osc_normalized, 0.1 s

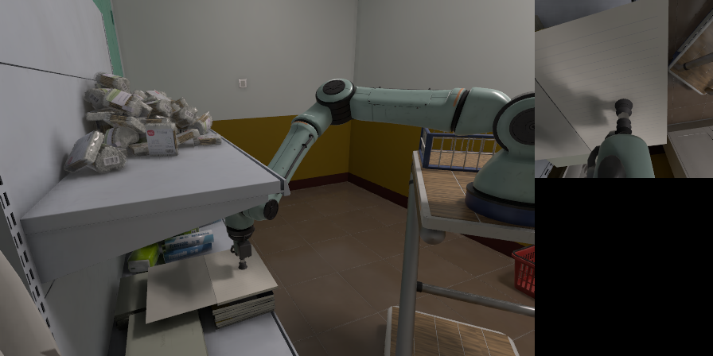R 433 -649 783, 0 0 -100, -71 70 1, 0. Camera 999 -305 1243, -86 -40 -30, -41 91 -3

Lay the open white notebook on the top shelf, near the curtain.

[-0.008, 0.007, 0.002, 0.000, 0.000, 0.000, 1.00]
